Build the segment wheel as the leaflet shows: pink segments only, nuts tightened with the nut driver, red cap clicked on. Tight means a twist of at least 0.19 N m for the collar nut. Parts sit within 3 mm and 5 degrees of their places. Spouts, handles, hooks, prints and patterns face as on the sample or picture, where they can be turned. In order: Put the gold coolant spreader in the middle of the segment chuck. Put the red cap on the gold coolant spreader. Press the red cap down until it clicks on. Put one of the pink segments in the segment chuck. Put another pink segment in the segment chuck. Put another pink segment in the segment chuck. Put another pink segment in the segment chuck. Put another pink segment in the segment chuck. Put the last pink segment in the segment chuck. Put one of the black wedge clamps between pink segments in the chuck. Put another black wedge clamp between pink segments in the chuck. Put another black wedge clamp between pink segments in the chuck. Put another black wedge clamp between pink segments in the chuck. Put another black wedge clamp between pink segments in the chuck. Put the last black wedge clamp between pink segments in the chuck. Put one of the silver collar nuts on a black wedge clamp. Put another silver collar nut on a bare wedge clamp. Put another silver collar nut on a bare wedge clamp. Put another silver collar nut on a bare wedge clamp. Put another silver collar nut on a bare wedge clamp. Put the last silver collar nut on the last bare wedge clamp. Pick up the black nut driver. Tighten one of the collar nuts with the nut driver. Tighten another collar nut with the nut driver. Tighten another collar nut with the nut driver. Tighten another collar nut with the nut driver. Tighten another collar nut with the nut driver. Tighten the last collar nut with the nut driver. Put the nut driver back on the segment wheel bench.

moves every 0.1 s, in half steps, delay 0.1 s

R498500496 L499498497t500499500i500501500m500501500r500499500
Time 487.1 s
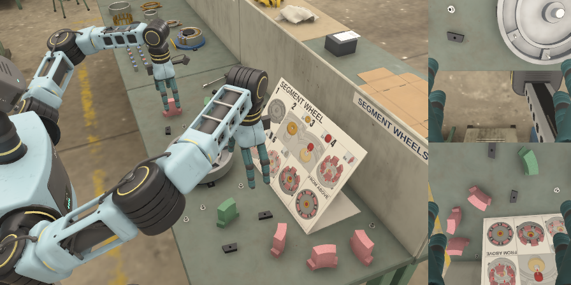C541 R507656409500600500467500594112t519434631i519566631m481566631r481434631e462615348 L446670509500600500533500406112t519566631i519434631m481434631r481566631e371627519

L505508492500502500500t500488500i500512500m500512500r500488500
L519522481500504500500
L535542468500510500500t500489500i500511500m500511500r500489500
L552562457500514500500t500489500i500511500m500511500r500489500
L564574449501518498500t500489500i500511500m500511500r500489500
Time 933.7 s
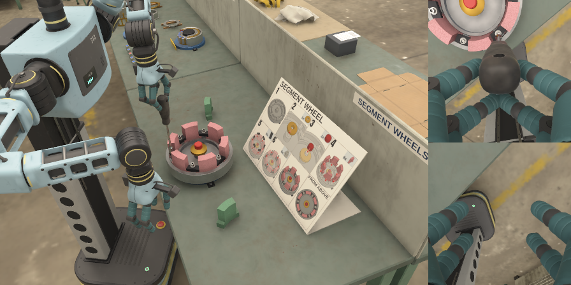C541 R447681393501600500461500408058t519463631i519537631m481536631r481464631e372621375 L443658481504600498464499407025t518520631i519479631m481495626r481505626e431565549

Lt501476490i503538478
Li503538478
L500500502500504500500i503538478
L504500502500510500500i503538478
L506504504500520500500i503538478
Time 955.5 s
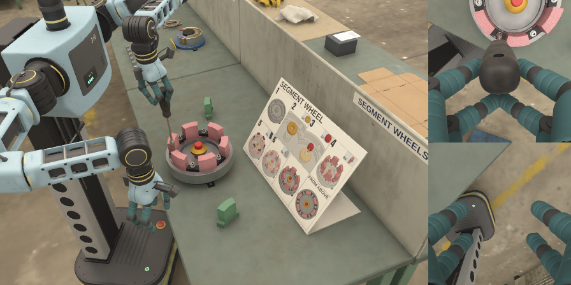C541 R447681393501600500461500408058t519463631i519537631m481536631r481464631e372621375 L445651477504600504579499439025t519520631i519479631m481495626r481505626e456598551

L518480490500344500500i503538479e486472484
L518480490500342500500i503538479e486474486
L516482490500342500500i503538479e486474488
L516484490500344498500i503538479e486474492
L518484490500344498500i503538479e486474494
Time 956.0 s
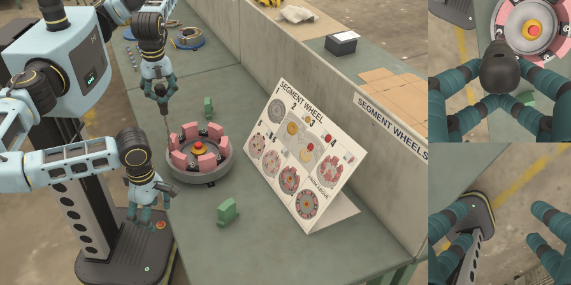C541 R447681393501600500461500408058t519463631i519537631m481536631r481464631e372621375 L449648474499600506592499538025t519520631i519479631m481495626r481505626e453593548

L518484490498342498500i503538479e486472496
L518486490498342500500i503538479e484472498
L518488490498342500500i503538479e484472498
L518490490500342500500i503538479e482470496
L518490490500342500500i503538479e480470494
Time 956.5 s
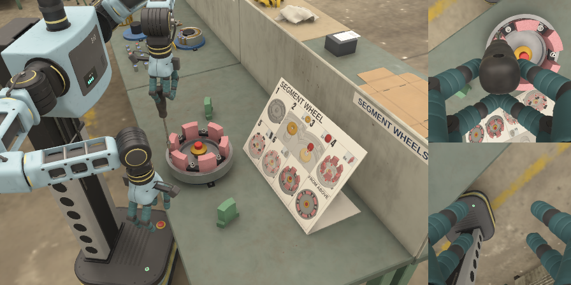C541 R447681393501600500461500408058t519463631i519537631m481536631r481464631e372621375 L453646472495600502512499599025t519520631i519479631m481495626r481505626e450587547

L518494490500342500500i503538479e478468492
L518496490500342500500i503538479e476468492
L518500490500342500500i503538479e474468488
L518506492500342498500i503538479e474470486
L516512492500342498500i503538479e470470482
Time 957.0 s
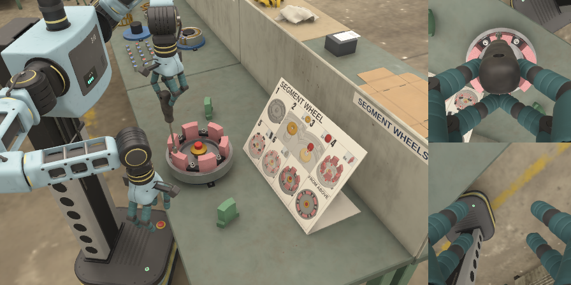C541 R447681393501600500461500408058t519463631i519537631m481536631r481464631e372621375 L457645469495600497419498559025t519520631i519479631m481495626r481505626e446581546

L514516492498342498500i503538479e468470478
L512520494498344498500i503538479e478482480
L508522496498348498500i503538479e488494482
L506524500500356500500i503538479e494500484
L502524500500368500500i503538479e492500482
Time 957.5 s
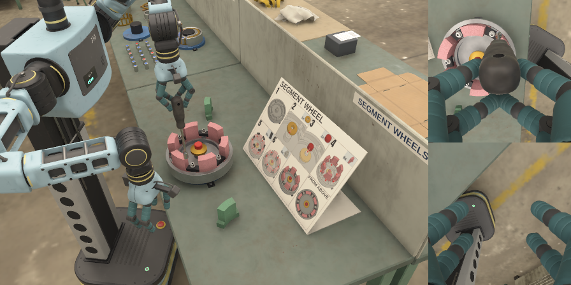C541 R447681393501600500461500408058t519463631i519537631m481536631r481464631e372621375 L459649467501600495409499459025t519520631i519479631m481495626r481505626e441576543

L502524502500384500500i503538479e498504484
L500520500498402498500i503538479e498504484
L498518502498420498500i503538479e496502486
L498514502500438500500i503538479e492498484
L498510502500456500500i503538479
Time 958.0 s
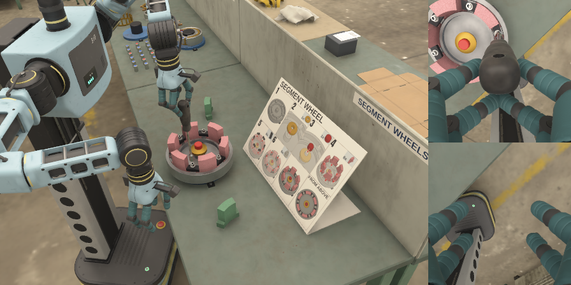C541 R447681393501600500461500408058t519463631i519537631m481536631r481464631e372621375 L460654467504600497458499409025t519520631i519479631m481495626r481505626e440576540

L498504502i503538479
Li503538479
Li503538479
Li503538479
Li503538479
Li503538479
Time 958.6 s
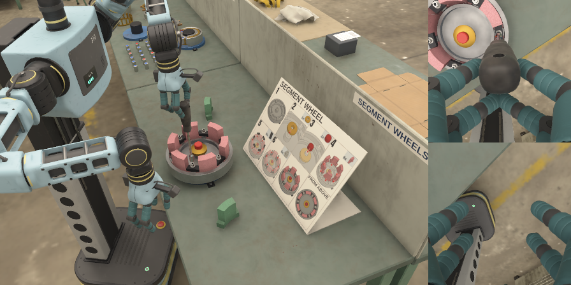C541 R447681393501600500461500408058t519463631i519537631m481536631r481464631e372621375 L460655467504600498472499404025t519520631i519479631m481495626r481505626e439576539

L498504502500502500500i503538479
L498514502500506500500i503538479
L500520504500516500500i503538479
L500520506500528500500i503538479
L504514510498558500500i503538479
L506506514498598500500i503538479e532528526
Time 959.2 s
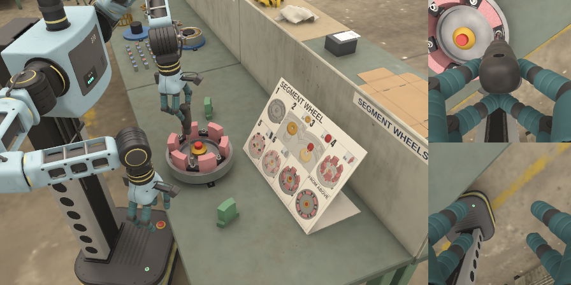C541 R447681393501600500461500408058t519463631i519537631m481536631r481464631e372621375 L460657467504600498465499406025t519520631i519479631m481495626r481505626e440577539

L512502518500632500500i503538479e540536534
L516502518500652500500i503538479e542544532
L520502514500662500500i503538479e542550526
L522502510500664500500i503538479e538554518
L522502504500666500500i503538479e534556508
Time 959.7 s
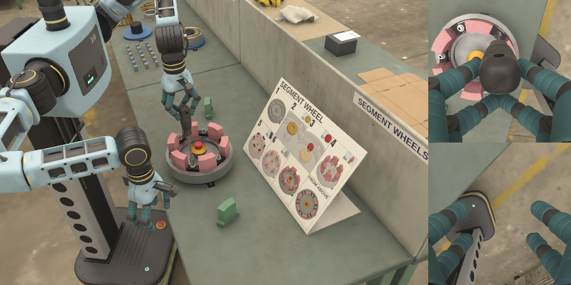C541 R447681393501600500461500408058t519463631i519537631m481536631r481464631e372621375 L463658469501600495408499461025t519520631i519479631m481495626r481505626e447583544

L522498498500664500500i503538479e528554498
L520498494500666500500i503538479e522550486
L518498490500666500500i503538479e516548478
L514500486500666500500i503538479e512546470
L508500482500664500500i503538479e506540464
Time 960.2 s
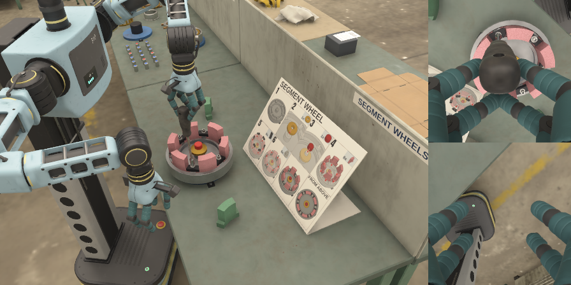C541 R447681393501600500461500408058t519463631i519537631m481536631r481464631e372621375 L467658468496600497424499565025t519520631i519479631m481495626r481505626e453593544

L504500480500664500500i503538479e502536462
L498500480500664500500i503538479e498530460
L494498480500666500500i503538479e496526462
L488498482500666500500i503538479e496524466
L484498484500666500500i503538479e494516472
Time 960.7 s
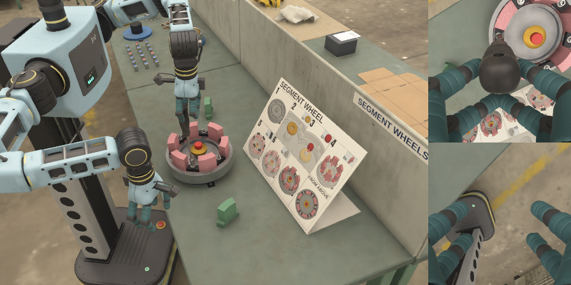C541 R447681393501600500461500408058t519463631i519537631m481536631r481464631e372621375 L468659464496600502524499597025t519520631i519479631m481495626r481505626e453600538

L480498486500666500500i503538479e496516478
L476498490500666500500i503538479e498512486
L474500496500664500500i503538479e502512494
L474498502500664500500i503538479e504508502
L474498508500664500500i503538479e506506510
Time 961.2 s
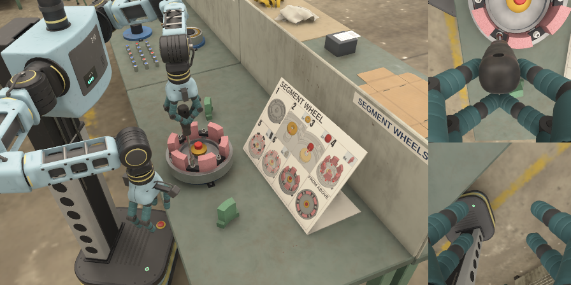C541 R447681393501600500461500408058t519463631i519537631m481536631r481464631e372621375 L465659461500600505598499521025t519520631i519479631m481495626r481505626e453603534

L476498512500664500500i503538479e510510516
L478498516500664500500i503538479e512512522
L482498520500666500500i503538479e512508526
L486498522502664502500i503538479e512510530
L490498520502634500500i503538479
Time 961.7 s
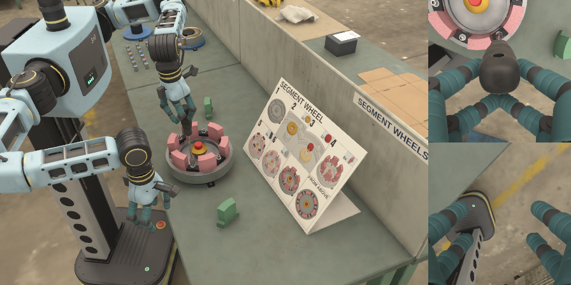C541 R447681393501600500461500408058t519463631i519537631m481536631r481464631e372621375 L461659463505600502563499422025t519520631i519479631m481495626r481505626e455604539

L494498514500586500500i503538479
Li503538479
L498498504500516500500i503538479
Li503538479
Li503538479
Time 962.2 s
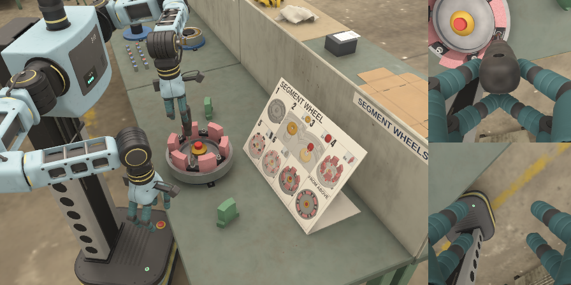C541 R447681393501600500461500408058t519463631i519537631m481536631r481464631e372621375 L460659465505600499508499400025t519520631i519479631m481495626r481505626e456605542

Li503538479
Li503538479
L498496504i503538479
L498492504500496500500i503538479
L496490498500474498500i503538479
L494492492500438496500i503538479
L496496486502402496500i503538479e486488468
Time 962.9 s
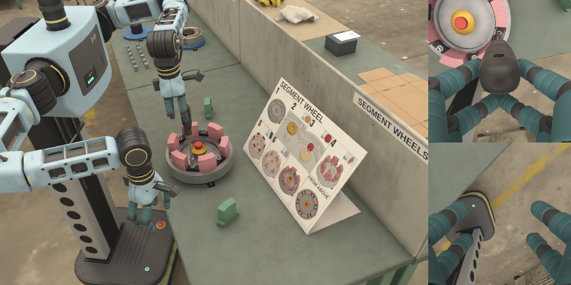C541 R447681393501600500461500408058t519463631i519537631m481536631r481464631e372621375 L460658465505600500514499401025t519520631i519479631m481495626r481505626e456605542

L504498482502372498500i503538479e482488460
L512498482500354498500i503538479e482488458
L518498484500344498500i503538479e482492462
L522498490500340498500i503538479e486496468
L524498494500340498500i503538479e488500474
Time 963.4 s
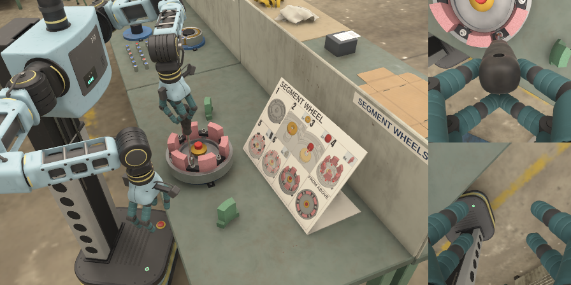C541 R447681393501600500461500408058t519463631i519537631m481536631r481464631e372621375 L462658461504600505585500448025t519520631i519479631m481495626r481505626e453603535

L524498500500340498500i503538479e490496482
L524498506500340498500i503538479e494496490
L522498512498340498500i503538479e500494502
L522498518498338500500i503538479e504494510
L518498522498338500500i503538479e508494520
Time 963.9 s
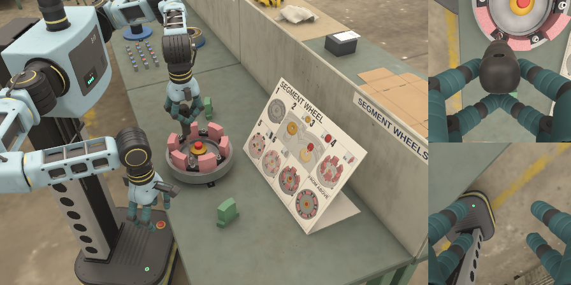C541 R447681393501600500461500408058t519463631i519537631m481536631r481464631e372621375 L467658461498600506586499551025t519520631i519479631m481495626r481505626e452602533

L514498526500338500500i503538479e508490524
L508498528500340500500i503538479e508484532
L502498530500340500500i503538479e506476538
L496498530500340500500i503538479e504472542
L490496530500338502500i503538479e500468542
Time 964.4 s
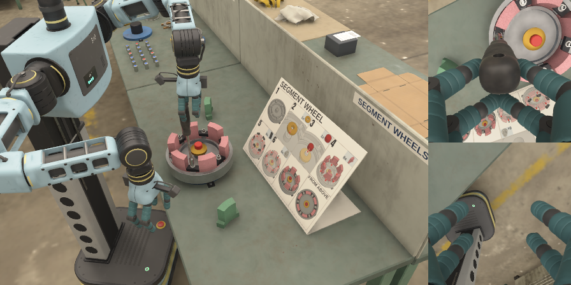C541 R447681393501600500461500408058t519463631i519537631m481536631r481464631e372621375 L469658465494600501496499600025t519520631i519479631m481495626r481505626e453599539

L484498528500338502500i503538479e496464540
L480498526498338502500i503538479e492458534
L476498520498338500500i503538479e486454526
L472498514500338500500i503538479e480452516
L470498508500338500500i503538479e474450502
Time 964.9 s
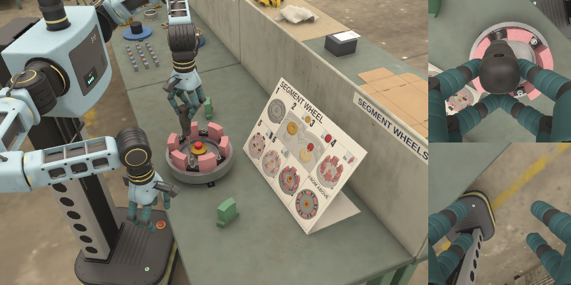C541 R447681393501600500461500408058t519463631i519537631m481536631r481464631e372621375 L467658470497600494409499543025t519520631i519479631m481495626r481505626e453592547

L470498502500338500500i503538479e468450490
L472498496498340500500i503538479e462450480
L474496492498340500500i503538479e456452468
L476496488498338500500i503538479e454456458
L480498484498338500500i503538479e449462449
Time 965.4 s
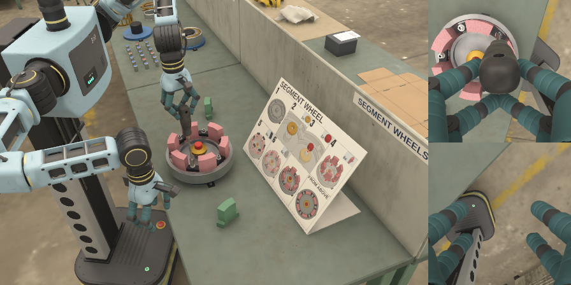C541 R447681393500600500461500408058t519463631i519537631m481536631r481464631e372621375 L462658469503600494420499440025t519520631i519479631m481495626r481505626e446582545

L486498484500368500500i503538479e458472452
L492498490500416500500i503538479
L496498496500458500500i503538479
Li503538479
Li503538479
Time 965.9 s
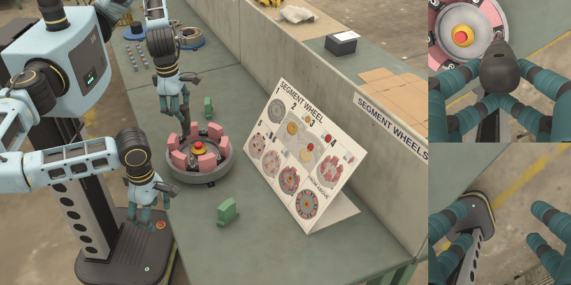C541 R447681393501600500461500408058t519463631i519537631m481536631r481464631e372621375 L460658466506600498476499403025t519520631i519479631m481495626r481505626e439576538

Li503538479
Li503538479
L498500504500512500500i503538479
L500504506500528500500i503538479
L504506512500564500500i503538479
L508504518498604500500i503538479e536526534
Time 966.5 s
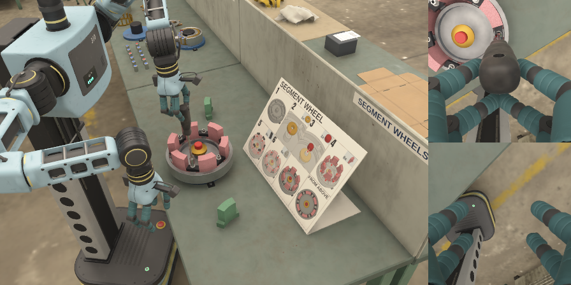C541 R447681393501600500461500408058t519463631i519537631m481536631r481464631e372621375 L460658466506600498473499404025t519520631i519479631m481495626r481505626e439576538

L514502522498636500500i502538479e544536542
L518502522500654500500i502538479e548546542
L522502516500662500500i502538479e546554534
L524500510500666500500i502538479e542558524
L524500506500666500500i502538479e536558512
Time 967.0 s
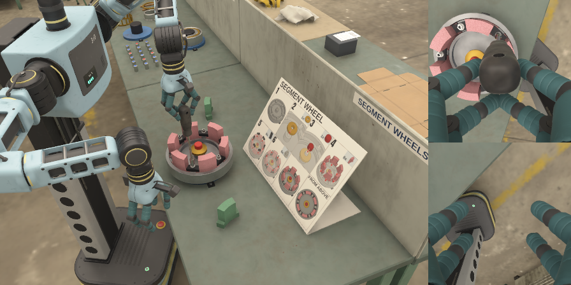C541 R447681393501600500461500408058t519463631i519537631m481536631r481464631e372621375 L463659469502600494410499457025t519520631i519479631m481495626r481505626e447583545

L524500500500666500500i502538479e530558498
L524500494500666500500i502538479e524554486
L522500488500668500500i502538479e518552474
L518500484498668500500i502538479e512548464
L512500480500668500500i502538479e504544458
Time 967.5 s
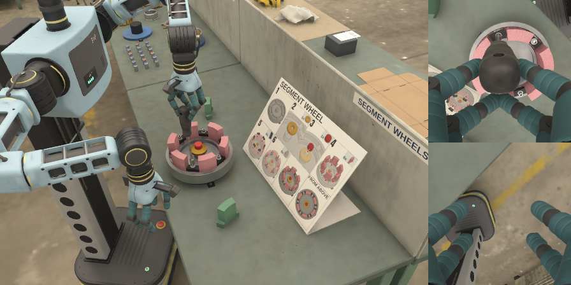C541 R447681393501600500461500408058t519463631i519537631m481536631r481464631e372621375 L468659469495600496422499562025t519520631i519479631m481495626r481505626e453594545

L506500478500666500500i502538479e498536454
L500498476500666500500i502538479e493532450
L494500476500666500500i502538479e492526454
L488500478500668500500i502538479e490520458
L482500480500668500500i502538479e492520462
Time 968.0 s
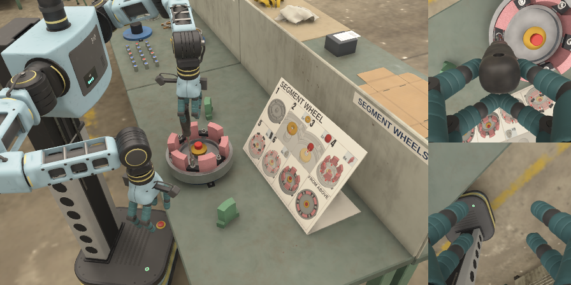C541 R447681393501600500461500408058t519463631i519537631m481536631r481464631e372621375 L469659464494600503522499598025t519520631i519479631m481495626r481505626e453601537

L476500484500668500500i502538479e492512472
L474500488500666500500i502538479e494508484
L472500494500666500500i502538479
L470498500500666500500i502538479
L470498506500666500500i502538479e508508512
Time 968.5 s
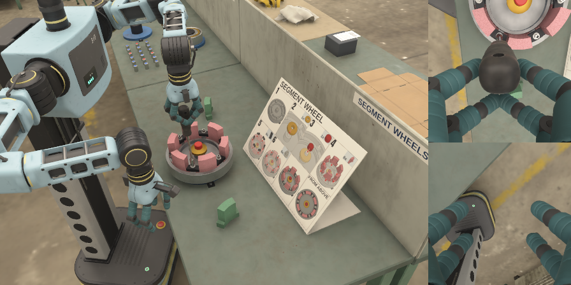C541 R447681393501600500461500408058t519463631i519537631m481536631r481464631e372621375 L466659461500600507597499523025t519520631i519479631m481495626r481505626e452603533

L472498512500666500500i502538479e510504522
L476498518500668500500i502538479e514506528
L480498522500668500500i502538479e516510534
L482498526500666502500i502538479e516510538
L488498524500634500500i502538479
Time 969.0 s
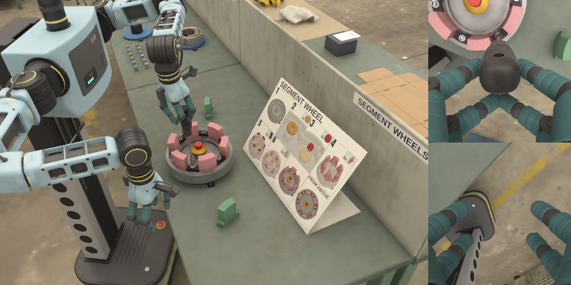C541 R447681393501600500461500408058t519463631i519537631m481536631r481464631e372621375 L461659462506600503562499422025t519520631i519479631m481495626r481505626e454604537

L492498516500586500500i502538479
Li502538479
Li502538479
Li502538479
L498498504500502500500i502537479
